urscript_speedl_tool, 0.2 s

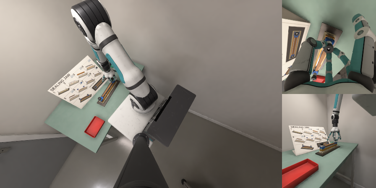R -288 829 486, 0 100 0, 53 0 -85, 23, tips 0 -21 146, 89 -29 145, 11 15 146, -11 15 145, -89 -29 145. Base. Camera 927, 0 93 36, 100 0 0

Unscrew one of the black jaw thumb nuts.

speedl(in_tool([0.000, 0.000, 0.000, 0.00, 0.01, 0.03]), a=5)
rq_move(240)
set_thumb([0.000, -0.031, 0.017])
set_index([0.000, 0.000, 0.000])
set_middle([0.009, 0.027, 0.015])
set_ring([-0.019, 0.011, 0.010])
set_little([0.000, 0.000, 0.000])
set_base([0.000, 0.000, 0.00])
